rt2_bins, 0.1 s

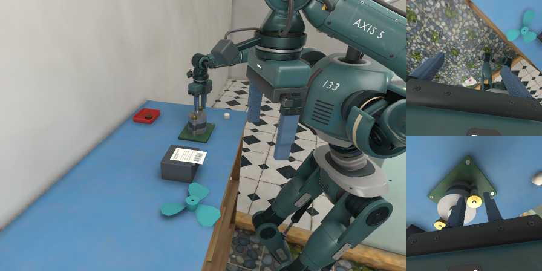R 402 -429 103, 0 0 -100, -79 -62 0, 35. L 441 370 415, 0 0 -100, 0 -100 0, 110. Base. Camera 619 746 635, -17 -85 -49, -98 19 1

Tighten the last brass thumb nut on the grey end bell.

0 128 128 128 128 128 170 173 128 128 128 128 128 128 0 128 128 128
